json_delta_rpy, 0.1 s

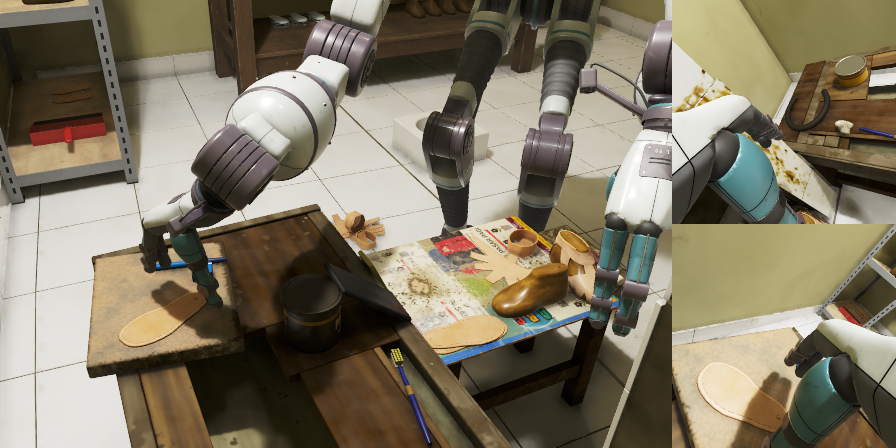R 844 -334 481, 0 -2 -100, -25 -97 2, 115, tips 23 -12 152, 29 126 155, 5 119 155. L 785 240 623, 0 0 -100, -100 0 0, 119, tips 21 13 152, 30 -130 154, 6 -130 154. Camera 1430 177 1072, -76 -33 -55, -40 92 0

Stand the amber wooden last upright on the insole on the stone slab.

{"right": {"grip": 1.00}}
